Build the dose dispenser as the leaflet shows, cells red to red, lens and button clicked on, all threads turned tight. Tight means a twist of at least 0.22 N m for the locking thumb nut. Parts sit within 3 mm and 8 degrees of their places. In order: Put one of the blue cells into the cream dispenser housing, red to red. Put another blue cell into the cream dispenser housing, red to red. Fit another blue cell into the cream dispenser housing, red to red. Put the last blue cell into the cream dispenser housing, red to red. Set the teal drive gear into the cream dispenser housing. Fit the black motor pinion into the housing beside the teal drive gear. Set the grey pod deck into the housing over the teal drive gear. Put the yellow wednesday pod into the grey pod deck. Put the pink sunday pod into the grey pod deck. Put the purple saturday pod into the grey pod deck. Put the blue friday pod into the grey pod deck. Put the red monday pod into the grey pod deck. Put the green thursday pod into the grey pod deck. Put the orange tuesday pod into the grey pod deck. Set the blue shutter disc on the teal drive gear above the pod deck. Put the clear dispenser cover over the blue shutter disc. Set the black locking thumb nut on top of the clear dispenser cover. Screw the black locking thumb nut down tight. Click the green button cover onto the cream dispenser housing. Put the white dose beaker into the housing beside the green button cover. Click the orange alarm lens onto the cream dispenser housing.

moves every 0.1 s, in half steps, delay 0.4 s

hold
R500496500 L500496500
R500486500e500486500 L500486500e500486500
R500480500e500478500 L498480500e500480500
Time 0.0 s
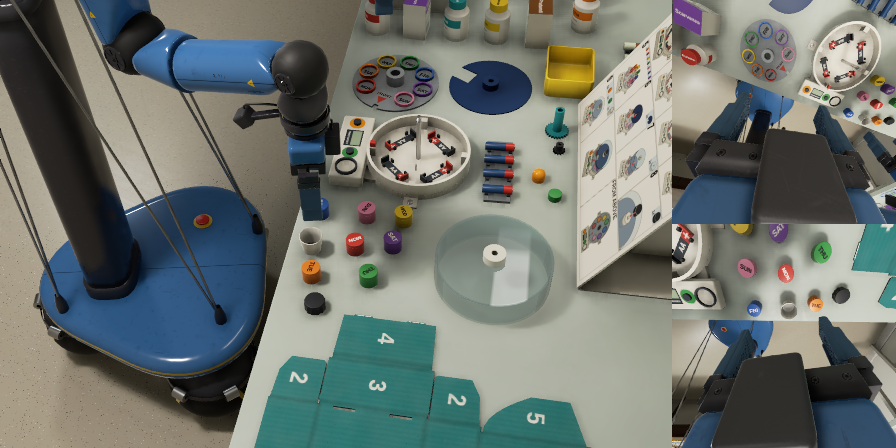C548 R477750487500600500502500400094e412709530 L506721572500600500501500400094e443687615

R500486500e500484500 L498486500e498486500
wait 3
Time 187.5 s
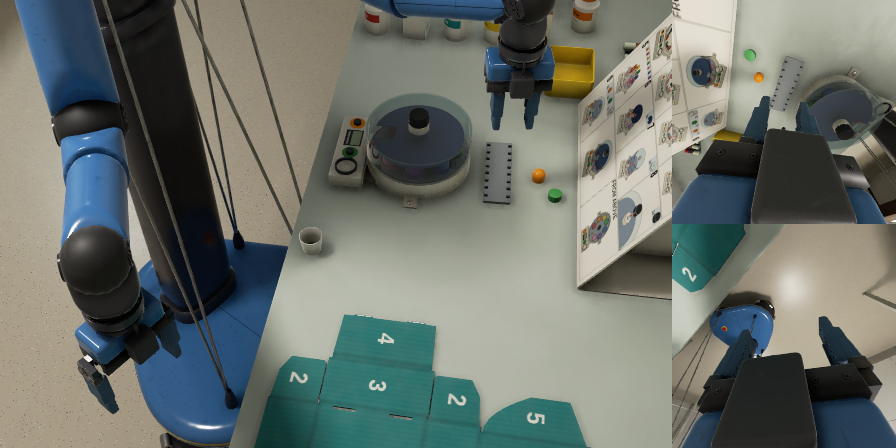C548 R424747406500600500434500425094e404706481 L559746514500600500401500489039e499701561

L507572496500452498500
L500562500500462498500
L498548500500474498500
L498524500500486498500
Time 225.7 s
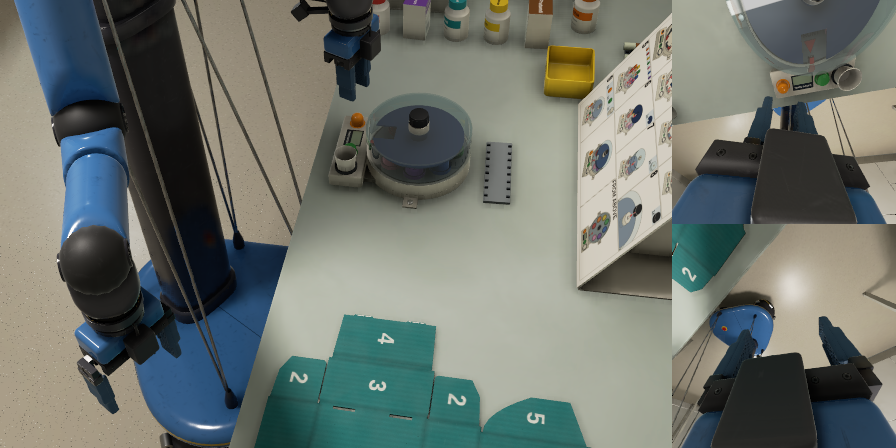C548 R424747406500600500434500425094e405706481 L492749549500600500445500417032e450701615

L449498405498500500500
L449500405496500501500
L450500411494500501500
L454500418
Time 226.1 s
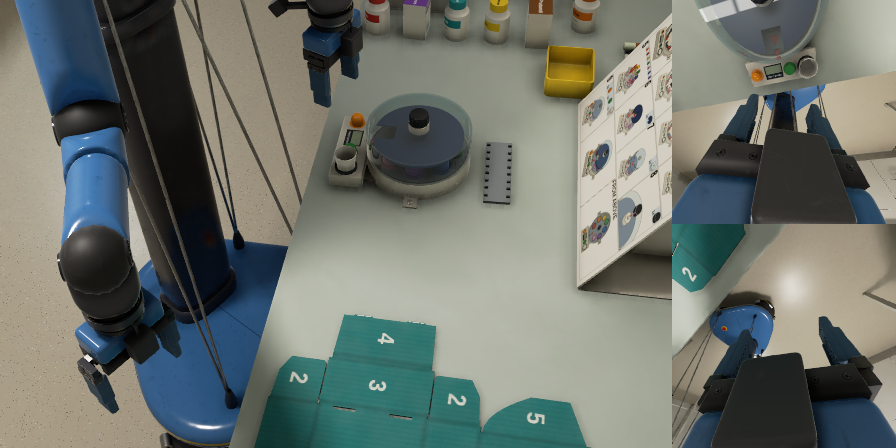C548 R424747406500600500434500425094e405706481 L484742532501600500445501417069e464706606

L461500429497500503500
L470500443
L479500462
L490500482
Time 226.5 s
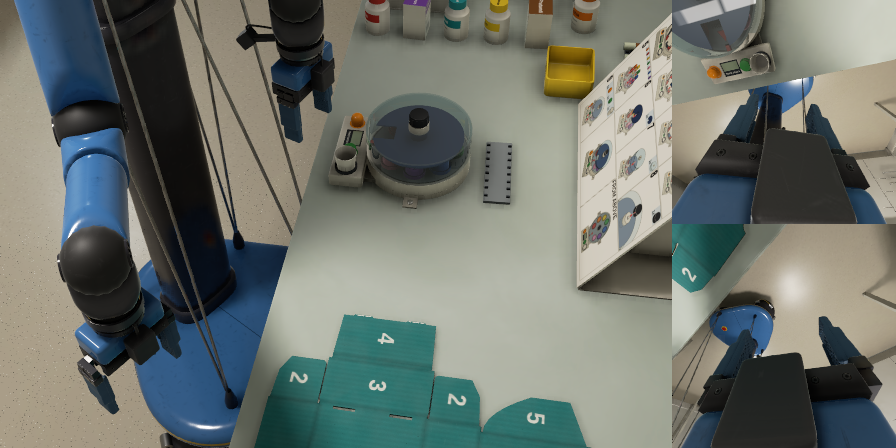C548 R424747406500600500434500425094e405706481 L473742513501600498445499417069e469709590

hold
hold
hold
hold
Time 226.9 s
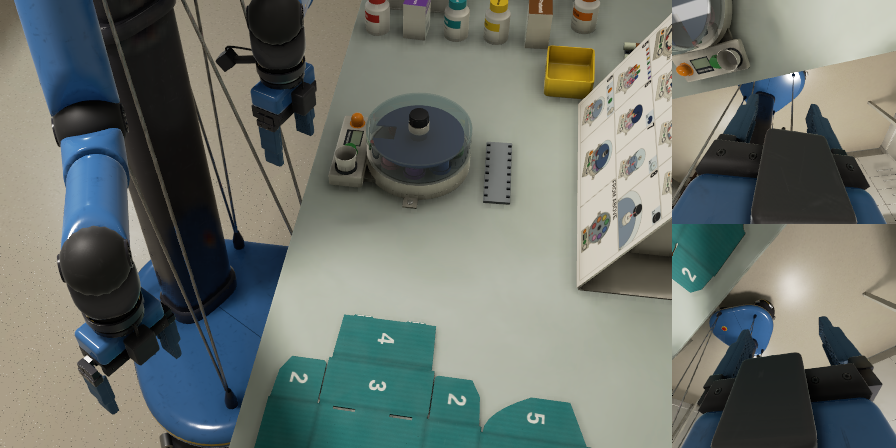C548 R424747406500600500434500425094e404706481 L468742504500600497445498417069e470709581

hold
hold
hold
hold
hold
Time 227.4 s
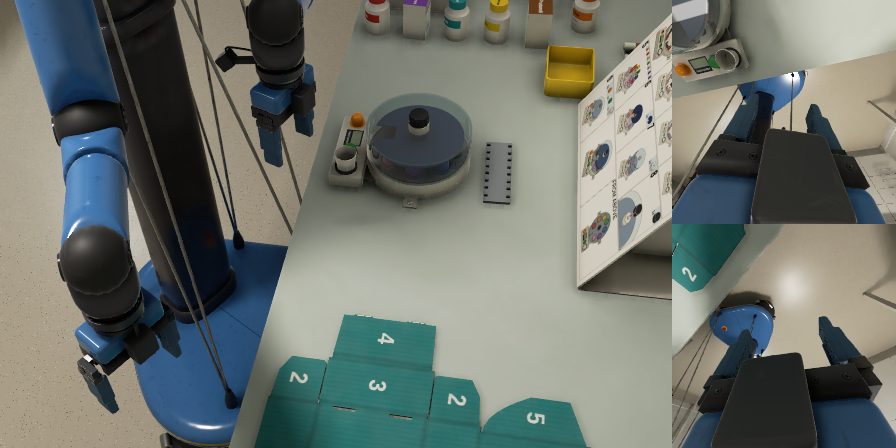C548 R424747406500600500434500425094e405706481 L468742504500600497445497417069e470709581

hold
hold
hold
hold
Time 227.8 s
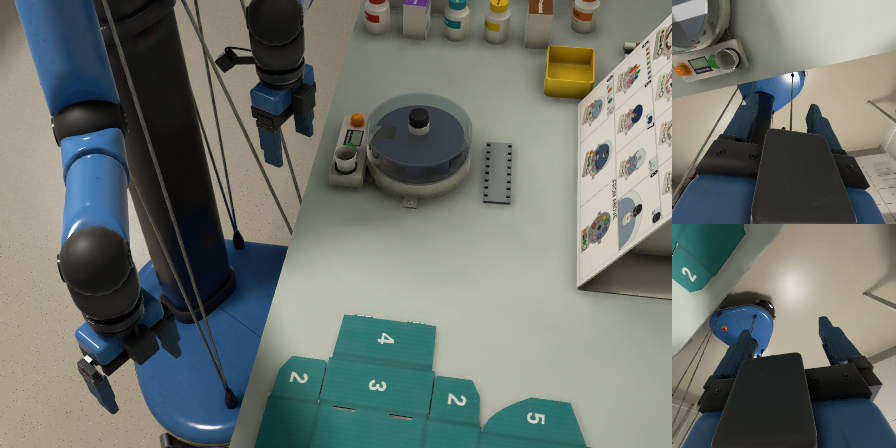C548 R424747406500600500434500425094e405706481 L468742504500600497445497417069e470709581

hold
hold
hold
hold
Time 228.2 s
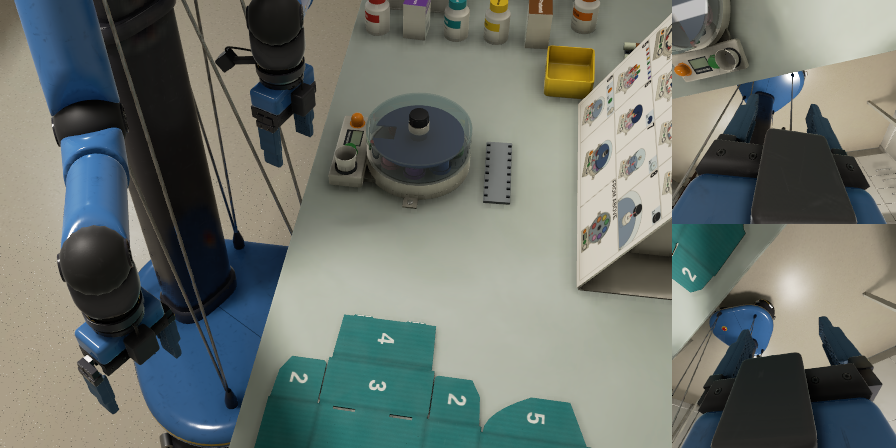C548 R424747406500600500434500425094e405706481 L468742504500600497445497417069e470709581

done
